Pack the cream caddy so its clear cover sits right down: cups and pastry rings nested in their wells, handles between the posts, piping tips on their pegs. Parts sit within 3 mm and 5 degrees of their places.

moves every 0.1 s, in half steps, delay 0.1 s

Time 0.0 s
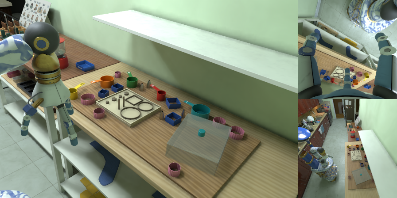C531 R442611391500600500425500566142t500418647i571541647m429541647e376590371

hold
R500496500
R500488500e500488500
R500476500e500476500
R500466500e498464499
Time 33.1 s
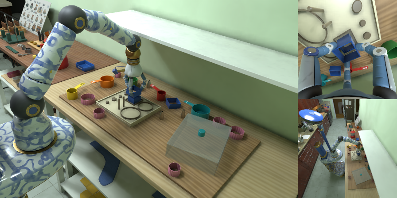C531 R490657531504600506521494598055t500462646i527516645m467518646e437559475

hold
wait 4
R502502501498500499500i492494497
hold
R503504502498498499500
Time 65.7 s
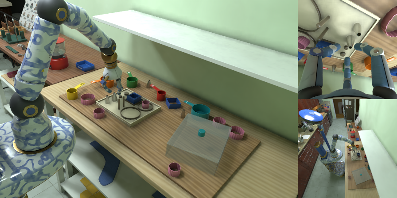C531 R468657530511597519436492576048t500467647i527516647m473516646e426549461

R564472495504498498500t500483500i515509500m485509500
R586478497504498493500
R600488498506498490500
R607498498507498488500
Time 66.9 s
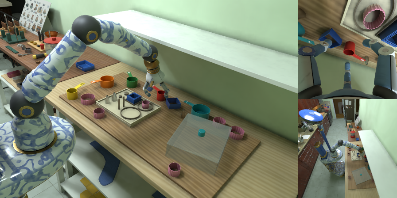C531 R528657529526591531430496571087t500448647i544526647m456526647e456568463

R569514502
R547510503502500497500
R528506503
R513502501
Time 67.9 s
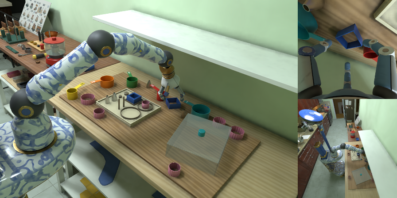C531 R542660530529590533430497571087t500448647i544526647m456526647e463576463

R503506499499500502500
R503514499498500503500
R506526499493500512500
R507532500488498519500
R509532501483498525500
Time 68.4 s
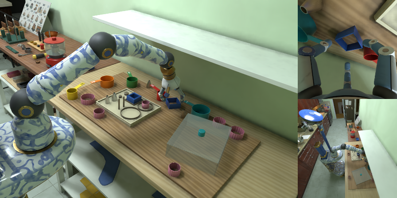C531 R543665530522593529430495571087t500448647i544526647m456526647e466582466

R506528501479498527500
R502518501479498522500
R496512502481498516500
R494508501487500511500
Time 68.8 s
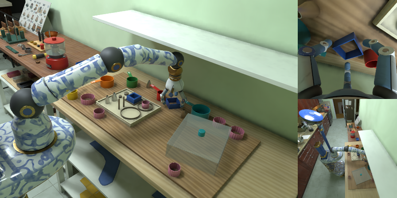C531 R543669529507598517430493571087t500448647i544526647m456526647e471599475

R494510501492500505500
R498508499
hold
hold
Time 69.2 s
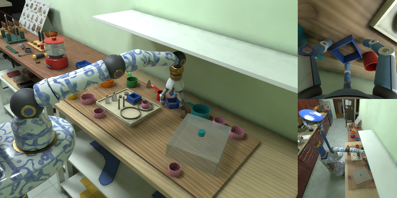C531 R542671529504599512430495571087t500448647i544526647m456526647e472603478

hold
Rt500502500i498498500m502498500
Rt500508500i493496500m507496500
Rt500512500i490494500m510494500
Rt500512500i490494500m510494500
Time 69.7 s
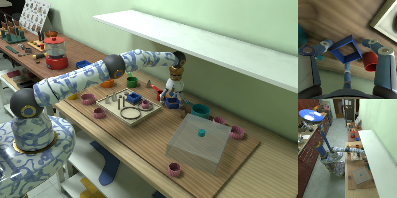C531 R542671529504599512430495571077t500453647i540523647m459523647e472603478

Rt500502499i498499499m502499499
Rt500506498i493496498m508493498
Rt500512497i487492496m516488496
Rt500515496i483490494m519487494
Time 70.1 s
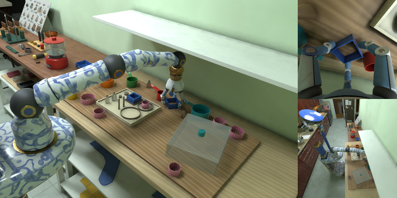C531 R542671529504599512430495571065t500458647i532518646m464522646e472603478

R500498500t500515496i486492495
R500490500i487493496m517487495
R499482497503502502500
R498480492514506504500m517486495
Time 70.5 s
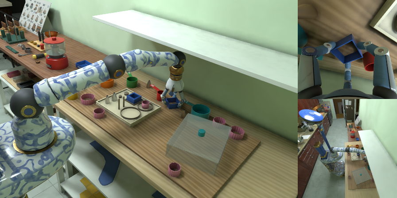C531 R542670529504599512430494571063t500458646i531518645m465522646e472602477

R498484485524512503500
R489480479531518503500
R479474480531522503500
R466466484526528504500
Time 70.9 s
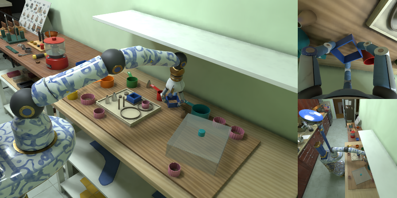C531 R540666527504596528437480575063t500458646i531518645m465522646e471588464

R455464489518532504500i487494496m516485494
R442466495511534505500
R434470500506534506500
R427474504499536509500
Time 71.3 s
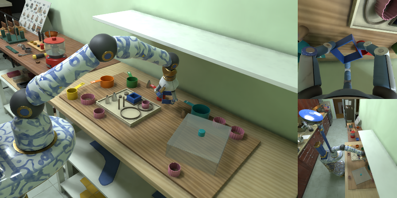C531 R531659525510592538456469585063t500458646i531518645m464521646e461571457

R427478509494536510500
R423482514487534511500
R425488515484532511500
R426492513482532510500
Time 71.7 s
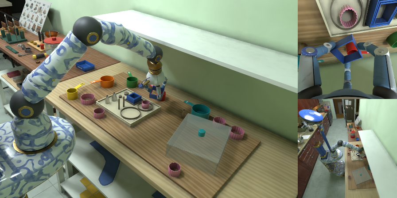C531 R515655527513594531481472594063t500458646i531518645m464521646e448561463

R426496513480532509500
R426500513480532506500i488493497m516485495
R428504514480530506500
R436506512481528505500
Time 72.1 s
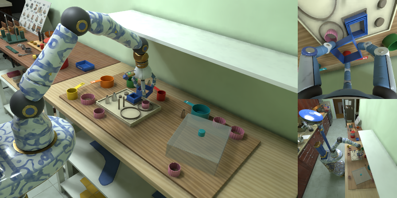C531 R498655530513598513508486599063t500458646i531518645m464521646e438558470

R447508510483524504500
R466512505489516503500
R485516502
hold
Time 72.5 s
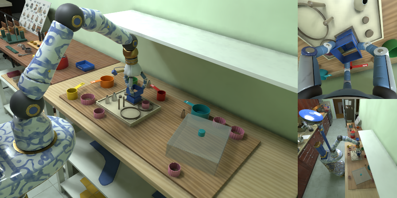C531 R490657531512599504520494598063t500458646i530518645m464520646e435558475

R499504502499500502500i489493496m516484494
hold
R500500500
hold
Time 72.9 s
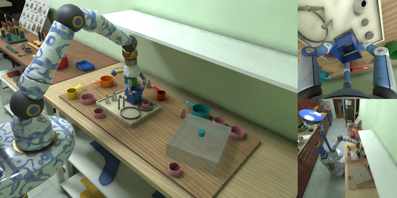C531 R490658531512599503520494598063t500457646i530518645m463520646e435558475

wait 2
R502502501500498500500
R502506504498496499500i490492497
R502508504
R502508501
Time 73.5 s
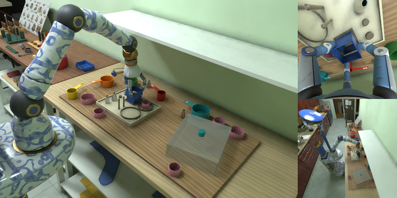C531 R491659532512599503518495598063t500457646i530517645m463520646e436559476

R500508500
R500510500
R500514500501502503500
R503516499500502507500
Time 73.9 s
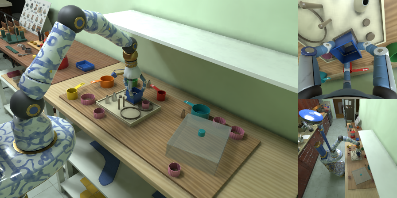C531 R491661532512599503519495598063t500457646i530517645m463520646e436560477

R503516499499500509500
R502516501499500509500i491493497m517485494
R502512501
R500510500
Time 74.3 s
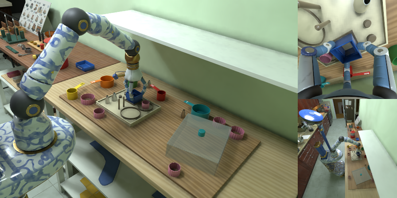C531 R491664532506600502519497598063t500457646i530517645m463520646e440562478

R503506499
hold
R503502499
R500502500501500498500
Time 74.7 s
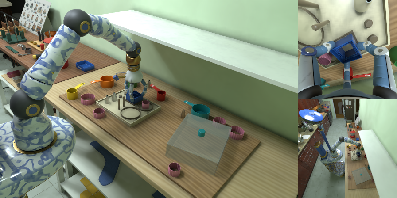C531 R491665532506600502519497598063t500457646i531517645m463520646e440563478

R498502499500500496500
R498502499501500494500
R498502499500500493500
R500502500
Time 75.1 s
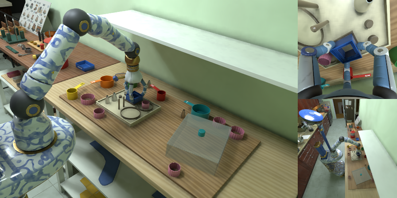C531 R491666532510599503519495598064t500457646i531517645m463520646e439562478

R498504499500500496500i492493498
R498504499500500496500
R498504499
R498506499
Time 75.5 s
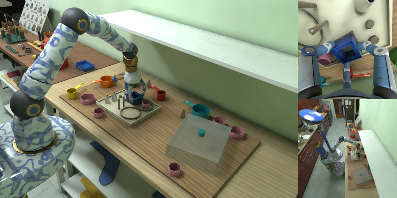C531 R491666532512599503519495598064t500457646i531517646m464520646e438562478

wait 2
R500500500
hold
Rt499512498i494495498m513489496
R500500500t500504499i498498499m504496499
R500502500t500499500i501500500m499500500
Rt500499500i501501500m499500500
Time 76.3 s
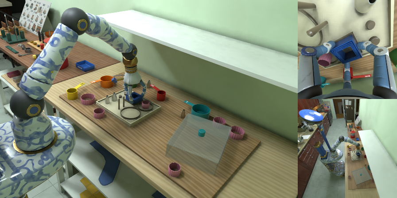C531 R491668532512599503519495598066t500456646i532517646m463521646e438562479

Rt500499500i502501500m499500500
Rt500498500i502501500m498501500
R500498500t500495500i506504500m495503500
R500488500t500494500i509506501m494504500
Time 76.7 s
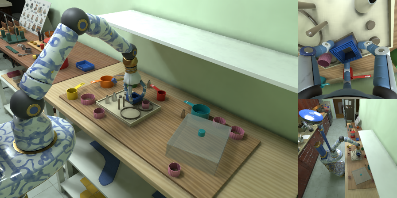C531 R491667532512599503519495598075t500452646i536520646m459523646e438562479

R500476500t500497500m497502500
R501466498t500500501
R504462498501498498500t500501500
R516466493501490498500t500501500i501501500
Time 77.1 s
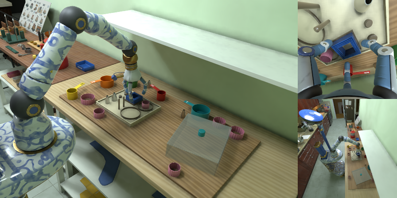C531 R491661531513599503519494598082t500450647i542524647m457524646e436560477

R530476486502480497500
R546484479505474496500
R553488474506470494500
R553490474506468494500
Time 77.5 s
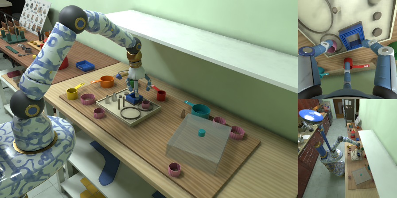C531 R501657527515598509499491600082t500451647i542524647m457524646e439559472

R550492476504470493500
R537494483503478495500
R523496489502486497500
hold
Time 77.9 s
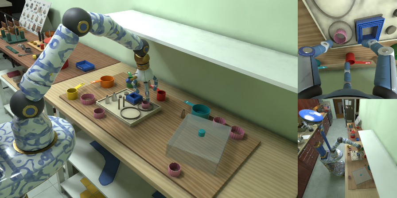C531 R508656524516598513484490598082t500451647i542524647m457524646e443559468

R504500498
R500500500
hold
R503500499t500503500i498499500m503499500
R510500495t500508500i493496500m508496500
R522500490500496500500t500512500i490494500m511494500
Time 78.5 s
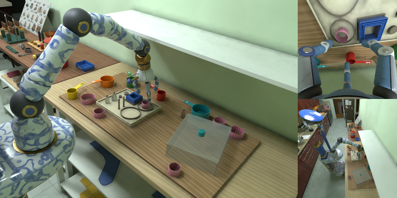C531 R509656523516598513484490598076t500454647i540523647m460523646e443560467

R542500481502488497500t500512500i490494500m510494500
R558500475504480493500t500512500i490494500m510494500
R565500470504474490500t500512500i489494500m510494500
R567502471505468489500t500502500i497499500m502499500
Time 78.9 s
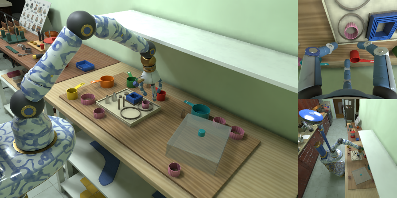C531 R519656519518597517471489595047t500470647i528516647m472516646e449562464

R564502471505466489500t500507498i491495497m509495498
R563504470505466489500t500503500i497498500m503499500
R562504472503466488500t500504499i496497499m504498499
R563504473503466488500t500508497i490494496m509495496
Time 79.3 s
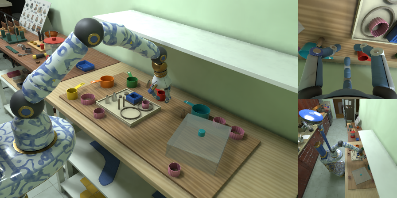C531 R531657514520595523450489586036t500474646i522513646m477513646e457567457

R564506471503466488500t500501500i499500500m501500500
R568508469501468487500t500504499i495497498m505497498
R564508471503474488500t500495502i505503503m496502503
R557506476501482491500
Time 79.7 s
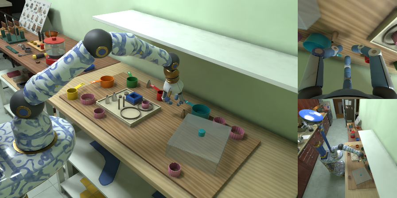C531 R547658507522593530429494570026t500478645i518510644m482511644e465575451

R542504481501490494500
R526504488t500499501
hold
R503500499500500500500
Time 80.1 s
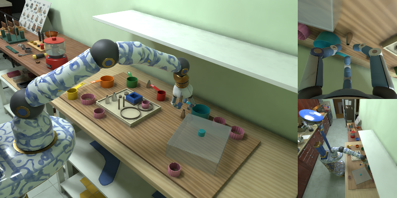C531 R553659504523592531426496567035t500474647i522513647m478513647e469579449

hold
hold
hold
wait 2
R500506500
